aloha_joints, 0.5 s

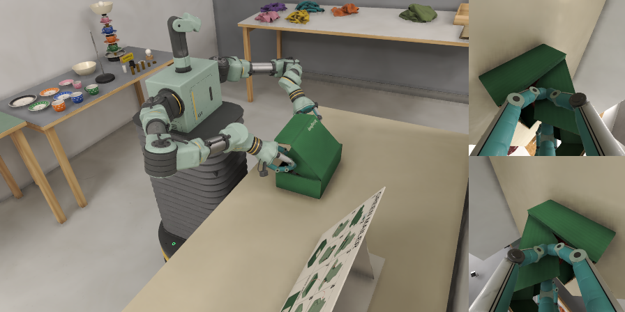R joints 102 52 -109 129 -153 53 107, 538 -123 118, 66 45 -61, -75 46 -48, 1, tips 0 -5 145, 5 4 146, -13 6 149. L joints 72 51 -70 128 -150 71 78, 540 121 119, 65 -46 -61, 76 44 48, 1, tips 0 5 145, 5 -4 145, -12 -6 149. Torso joints 237. Base. Camera 900 -1060 878, -44 69 -58, 87 49 -8
[1.256, 0.897, -1.230, 2.234, -2.621, 1.241, 1.363, 0.01, 0.000, 0.005, 0.145, 0.005, -0.004, 0.145, -0.012, -0.006, 0.149, 1.773, 0.900, -1.906, 2.252, -2.678, 0.917, 1.864, 0.01, 0.000, -0.005, 0.145, 0.005, 0.004, 0.146, -0.013, 0.006, 0.149, 0.237, 0.000, 0.000, 0.000]

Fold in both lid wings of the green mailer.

[1.254, 0.894, -1.232, 2.228, -2.617, 1.238, 1.356, 0.68, 0.000, 0.059, 0.147, 0.050, -0.029, 0.147, -0.052, -0.030, 0.146, 1.773, 0.897, -1.909, 2.243, -2.672, 0.910, 1.857, 0.00, 0.000, 0.001, 0.143, -0.002, -0.001, 0.142, 0.000, -0.001, 0.142, 0.237, 0.000, 0.000, 0.000]
